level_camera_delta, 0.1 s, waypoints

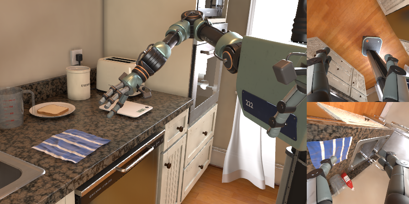R -131 329 896, -60 63 -49, -3 -62 -78, 102, tips 0 -61 146, 12 58 147, -12 58 147. L 230 184 369, 0 100 0, -28 0 96, 126, tips 0 75 145, 12 -74 147, -12 -74 147. Camera 1404, 2 32 95, 100 -5 0

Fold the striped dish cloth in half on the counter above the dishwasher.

R485508527501510498478t500509500i500485500m500485500 L499499501500500500500
